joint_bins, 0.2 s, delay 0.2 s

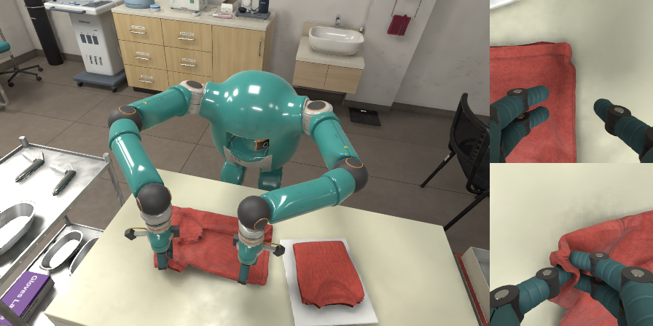R joints 128 47 -92 67 -76 82 25, 643 -115 824, 4 0 -100, -93 -37 -3, 0, tips 0 -7 142, 12 5 143, -12 6 144. L joints 119 48 -73 73 -87 94 50, 617 107 830, 0 -1 -100, 100 -4 0, 43, tips 0 31 145, 12 -30 147, -12 -30 147. Torso joints 319. Base. Camera 1024 155 1545, -75 -14 -64, -22 97 5

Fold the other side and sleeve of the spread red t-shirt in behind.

134 139 127 155 122 123 159 0 128 128 128 128 128 128 128 128 128 128 127 128 128 128 128 131 87 128 128 128 128 128 128 128 128 128 128 128 128 128
